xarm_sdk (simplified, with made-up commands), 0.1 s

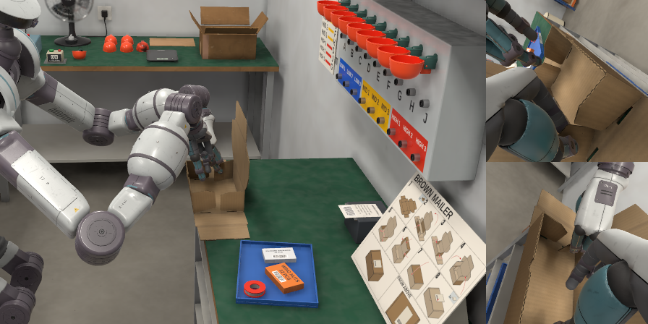R 703 -50 114, 22 -19 -96, 35 93 -10, 32, tips 21 22 154, 22 94 155, 9 55 92. L 767 104 54, 49 -4 -87, 8 100 0, 0, tips 23 -51 153, 25 -70 155, 9 -55 79. Base. Camera 543 -1820 952, 14 90 -41, 99 -14 4
right.set_servo_cartesian([703.1, -49.6, 113.7, -173.7, 15.9, 161.2])
right.set_gripper_position(228)
right.move_thumb(20.9, 22.1, 153.6)
right.move_index(21.6, 94.1, 155.1)
right.move_middle(9.0, 54.7, 92.3)
left.set_servo_cartesian([766.9, 104.0, 54.1, -179.8, 29.3, 175.7])
left.set_gripper_position(0)
left.move_thumb(23.2, -50.8, 152.7)
left.move_index(25.4, -69.6, 155.3)
left.move_middle(8.9, -55.4, 78.7)
base.move(0.0, 0.0, 0.0)

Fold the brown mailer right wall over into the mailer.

right.set_servo_cartesian([659.5, -63.3, 112.7, -177.1, 22.3, 165.7])
right.set_gripper_position(226)
right.move_thumb(21.0, 22.3, 153.6)
right.move_index(21.7, 93.5, 155.0)
right.move_middle(9.0, 54.7, 92.0)
left.set_servo_cartesian([767.7, 101.0, 49.2, -180.0, 28.9, 176.2])
left.move_thumb(24.9, -78.5, 140.7)
left.move_index(29.7, -40.9, 142.1)
left.move_middle(8.9, -55.5, 78.5)
